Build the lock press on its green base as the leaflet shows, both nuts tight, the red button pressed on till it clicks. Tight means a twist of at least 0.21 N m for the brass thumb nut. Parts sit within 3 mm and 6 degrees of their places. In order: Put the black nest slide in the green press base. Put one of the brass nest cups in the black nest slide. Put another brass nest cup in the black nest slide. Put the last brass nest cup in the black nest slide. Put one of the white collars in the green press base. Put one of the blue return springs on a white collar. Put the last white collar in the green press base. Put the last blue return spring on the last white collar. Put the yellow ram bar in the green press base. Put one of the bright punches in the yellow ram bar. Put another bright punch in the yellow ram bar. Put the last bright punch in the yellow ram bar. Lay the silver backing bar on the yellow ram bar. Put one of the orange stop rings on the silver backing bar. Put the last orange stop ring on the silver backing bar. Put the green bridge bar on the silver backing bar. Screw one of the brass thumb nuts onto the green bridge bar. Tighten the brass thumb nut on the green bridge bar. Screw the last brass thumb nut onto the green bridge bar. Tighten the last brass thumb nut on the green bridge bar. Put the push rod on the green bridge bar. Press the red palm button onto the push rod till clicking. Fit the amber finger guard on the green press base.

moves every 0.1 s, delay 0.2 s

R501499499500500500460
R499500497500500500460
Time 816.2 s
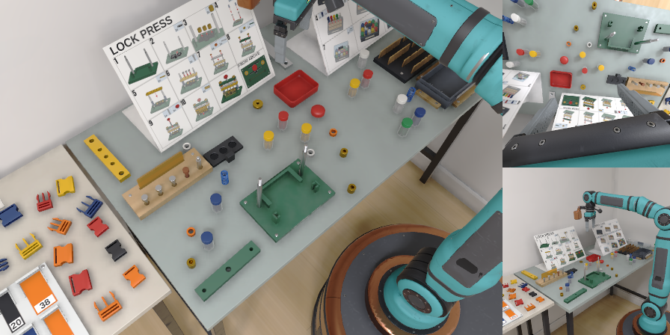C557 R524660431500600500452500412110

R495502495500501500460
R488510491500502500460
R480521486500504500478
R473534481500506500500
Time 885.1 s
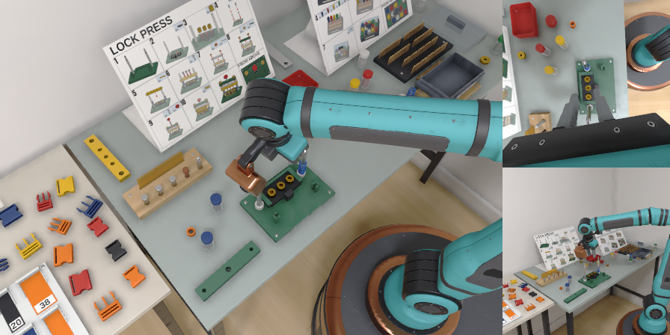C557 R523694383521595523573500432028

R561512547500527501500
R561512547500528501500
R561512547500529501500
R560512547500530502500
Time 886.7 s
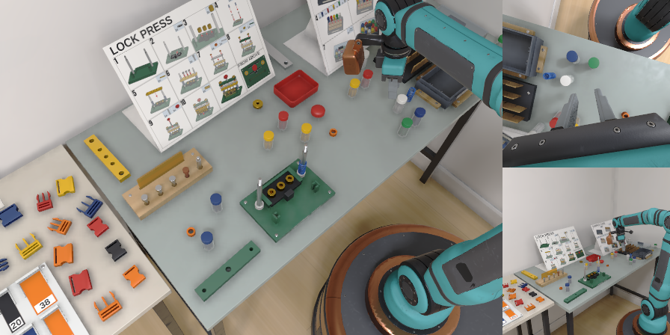C557 R596708442520597490462499407031

R540523532501514500500
R526521521501509500500
R513515511501505500500
hold
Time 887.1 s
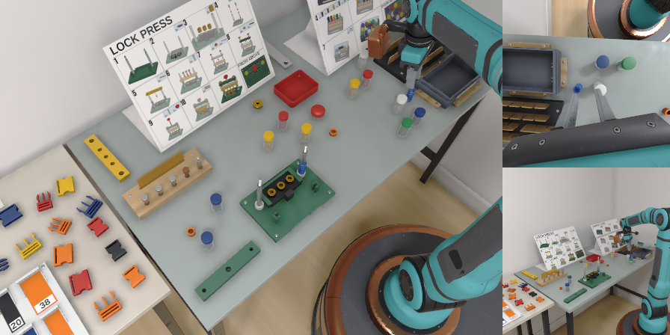C557 R612715456517598488443499418031

hold
R501500499
hold
hold
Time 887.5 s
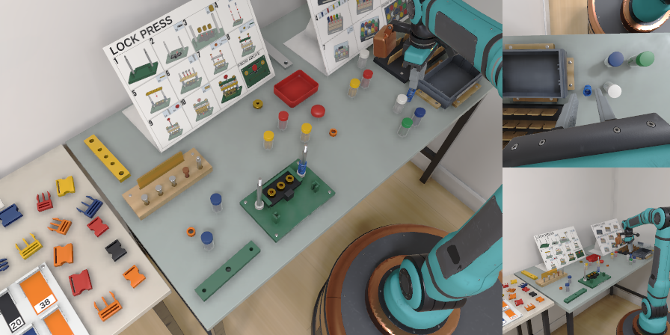C557 R615719459516598487440499420031

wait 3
R500498498
hold
hold
R499502499
R499507499
R499514499
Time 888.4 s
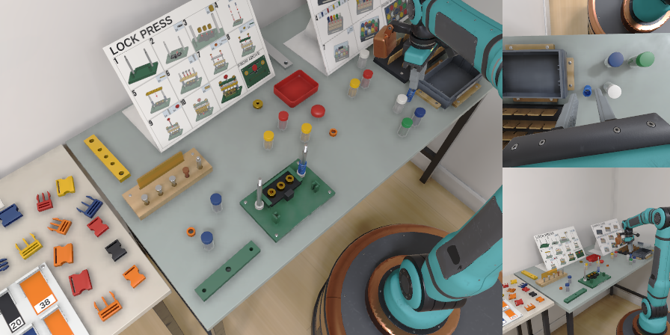C557 R615719458516598488440500420031

R499519499
R499518499
R499515499
R500509499
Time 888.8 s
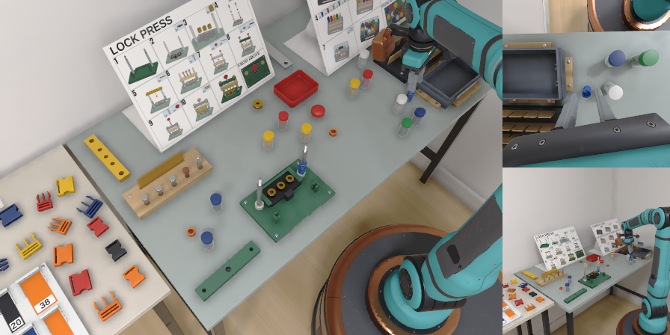C557 R615721458516598487440500420031

R500505499
hold
hold
hold
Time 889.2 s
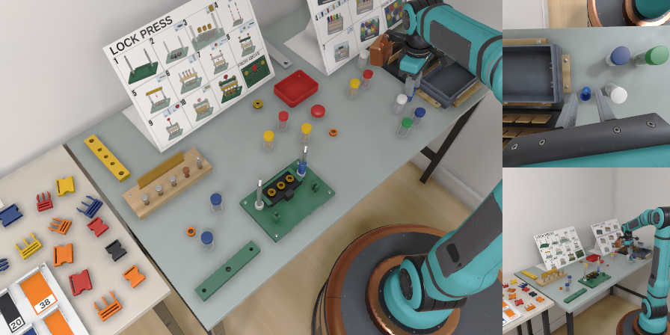C557 R615726458516598488440500420031

R501499499500500500468
hold
hold
hold
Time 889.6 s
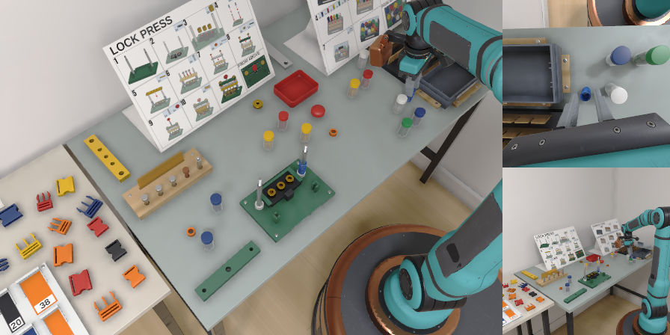C557 R615727458516598488440500420018

R500499499
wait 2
R500492499
R499483498
R496465495
R491451491500499500500
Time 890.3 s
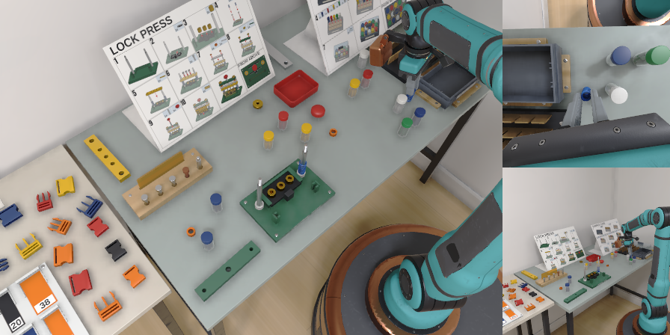C557 R615726458516598487440500420018

R481443483
R471444474500498500500
R460452466
R453460460500498500500
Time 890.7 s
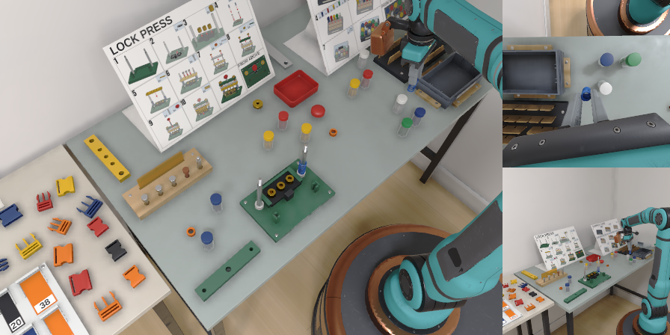C557 R611712456516598488440500420018

R448470456
R445478453499498500500
R443483452
R442486451499498501500
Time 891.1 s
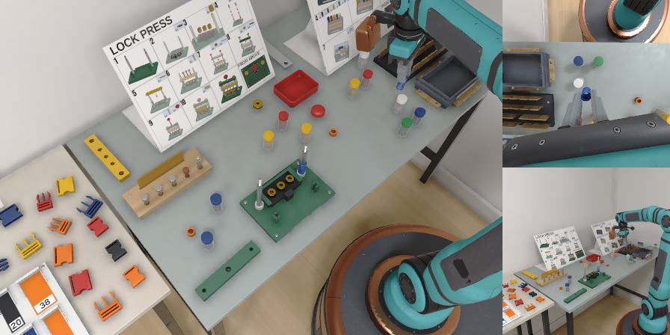C557 R597700444517598489442501418018

R442487451
R442488451500498501500
R442488451500498501500
R442488451500498501500
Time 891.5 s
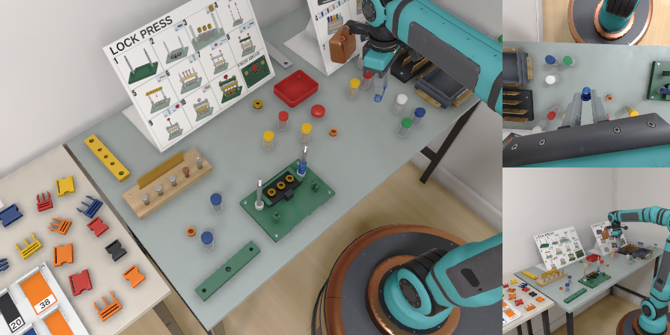C557 R579695429518598489444501417018

R442488451499498501500
R442488451499498501500
R442488452499498501500
R442488451
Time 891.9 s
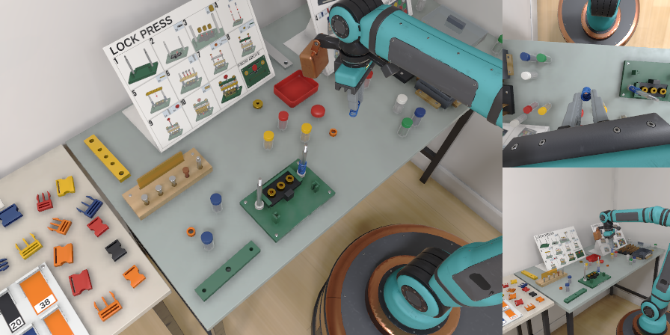C557 R561692415518598490446501416018

R442488451499498501500
R442488452
R442488452499498501500
R442488451
